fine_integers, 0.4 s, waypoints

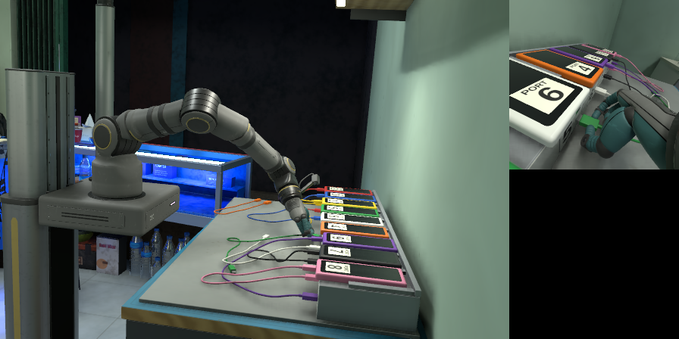R 589 25 879, 52 -2 -86, -2 -100 1, 5, tips 14 26 90, 16 50 92, 5 38 53. Base. Camera 618 -1150 1250, -16 97 -17, 98 17 6
58851,2530,87886,30087,-278,8401,511,1416,2622,9040,1551,5026,9177,550,3759,5271,0,0,0

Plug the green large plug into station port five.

59673,2584,87918,30221,-1852,8413,0,1855,4799,7716,1977,2915,7663,548,3759,5250,-4,0,0
